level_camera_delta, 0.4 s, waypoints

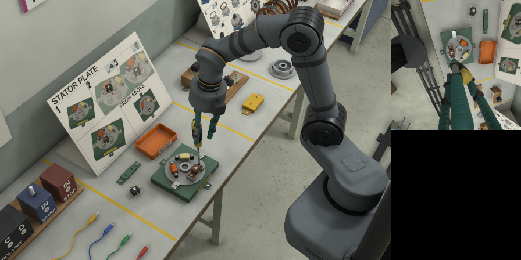R 24 1070 971, -9 100 0, -100 -9 2, 38. Base. Camera 1274, 0 73 68, 100 -1 0

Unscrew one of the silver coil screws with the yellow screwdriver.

R502500500502443500484 B500500500
